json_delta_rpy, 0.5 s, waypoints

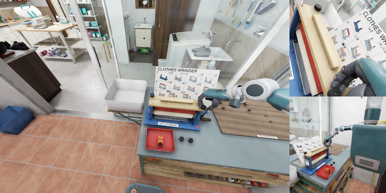R 507 -257 199, 0 1 -100, 73 69 1, 17, tips 16 32 124, 24 64 125, 6 63 125, -10 43 56, -22 42 50. Base. Camera 131 7 623, 69 10 -72, 14 -99 0

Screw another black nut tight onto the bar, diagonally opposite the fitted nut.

{"arm": {"position": {"x": 1.8, "y": -0.2, "z": 1.5}, "rotation": {"roll": 0.0, "pitch": -0.1, "yaw": -37.6}, "grip": 0.02, "thumb": {"thumb_x": 0.9, "thumb_y": 21.0, "thumb_z": -7.2}, "index": {"index_x": -2.1, "index_y": -12.1, "index_z": -4.1}, "middle": {"middle_x": -0.2, "middle_y": -10.0, "middle_z": -4.2}, "ring": {"ring_x": -0.1, "ring_y": 0.3, "ring_z": -0.1}, "little": {"little_x": 0.4, "little_y": 0.0, "little_z": -0.1}}}
